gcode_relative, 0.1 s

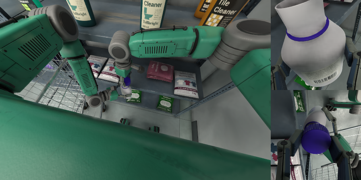R 374 131 216, 0 0 -100, -97 25 1, 46. L 384 140 94, 65 -68 -35, -72 -69 0, 87. Base. Camera 107 17 640, 46 10 -88, 22 -97 0

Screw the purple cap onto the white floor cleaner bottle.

T1 G91 G1 X1.1 Y3.3 Z-3.8 A0.0 B0.0 C0.0 S36.6
T2 G91 G1 X0.0 Y0.0 Z0.0 A0.0 B0.0 C0.0 S77.2
